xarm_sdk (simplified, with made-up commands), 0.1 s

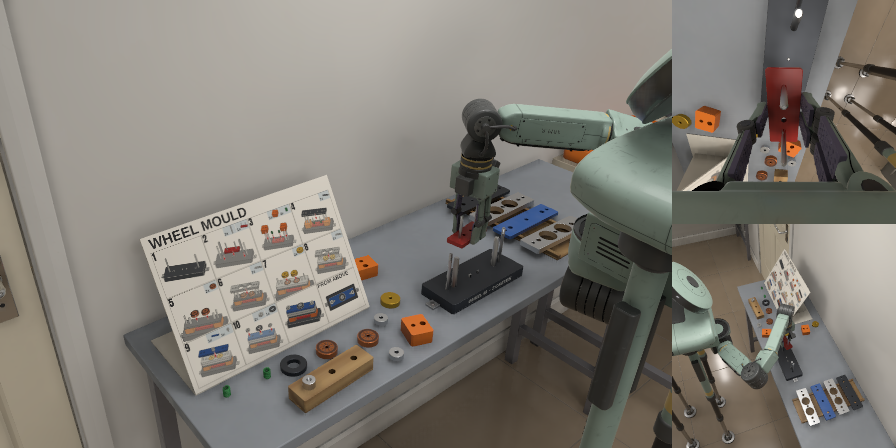R 574 -44 164, 0 0 -100, -98 -22 0, 40. Base. Camera -231 863 865, 71 -50 -50, -57 -82 0
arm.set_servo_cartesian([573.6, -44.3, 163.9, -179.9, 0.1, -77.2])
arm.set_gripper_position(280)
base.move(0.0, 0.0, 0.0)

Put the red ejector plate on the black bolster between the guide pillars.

arm.set_servo_cartesian([577.0, -81.7, 137.9, -179.9, 0.1, -85.2])
arm.set_gripper_position(212)
